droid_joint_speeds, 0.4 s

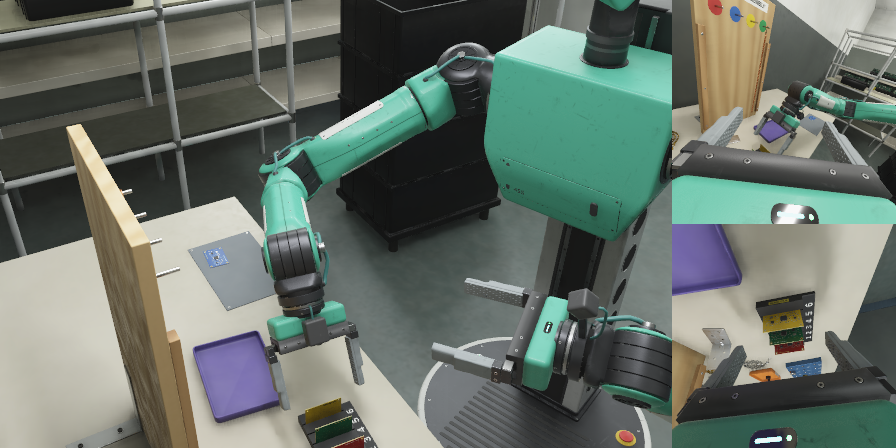R joints 62 31 -58 89 -106 74 163, 690 -84 79, 22 48 -85, -91 42 0, 110. L joints 42 27 -17 102 -80 63 -33, 639 103 296, 25 -97 -7, -96 -25 9, 110. Torso joints 571. Camera 1225 416 884, -62 -54 -57, -66 75 0

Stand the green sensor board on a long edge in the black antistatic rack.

[0.26, -0.02, -0.10, -0.02, 0.05, 0.49, 0.12, 0.00, 0.00, 0.00, 0.00, 0.00, 0.00, 0.00, 0.00, 0.00, 0.000]
